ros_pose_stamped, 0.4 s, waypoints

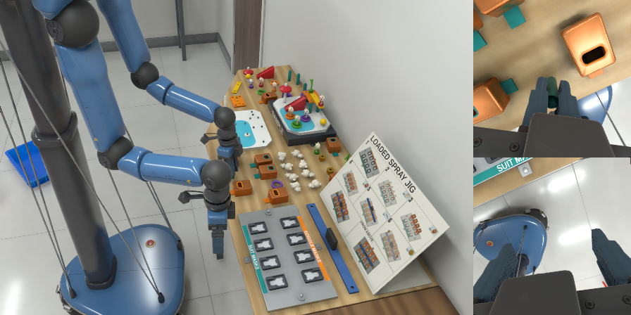R 388 -402 972, 0 0 -100, -5 -100 0, 94. L 459 -7 855, 12 -7 -99, -50 -87 0, 15. Base. Camera 363 -1165 1894, 7 76 -64, 100 -8 1
right_pose: {position: {x: 0.3881, y: -0.4024, z: 0.9720}, orientation: {x: 1.000, y: -0.027, z: 0.001, w: 0.001}}
right_gripper: {position: 0.0940}
left_pose: {position: {x: 0.4595, y: -0.0075, z: 0.8546}, orientation: {x: 0.963, y: -0.259, z: 0.068, w: 0.019}}
left_gripper: {position: 0.0148}
base: {forward: 0.0000, left: 0.0000, turn_left: 0.000}

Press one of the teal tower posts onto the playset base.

right_pose: {position: {x: 0.3878, y: -0.4022, z: 0.9722}, orientation: {x: 1.000, y: -0.027, z: 0.001, w: 0.001}}
left_pose: {position: {x: 0.4850, y: 0.0583, z: 0.9007}, orientation: {x: 0.969, y: -0.235, z: 0.070, w: 0.018}}
left_gripper: {position: 0.0002}
